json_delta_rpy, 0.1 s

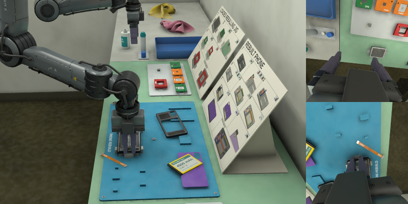R 315 -364 31, 0 0 -100, -100 -1 0, 13. L 330 335 146, 2 -2 -100, -4 -100 2, 94. Base. Camera 358 -1350 706, 3 88 -47, 100 -3 -1

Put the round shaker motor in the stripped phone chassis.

{"right": {"position": {"x": 1.9, "y": 2.6, "z": 7.0}, "rotation": {"roll": 0.0, "pitch": 0.0, "yaw": -2.0}, "grip": 0.24}}
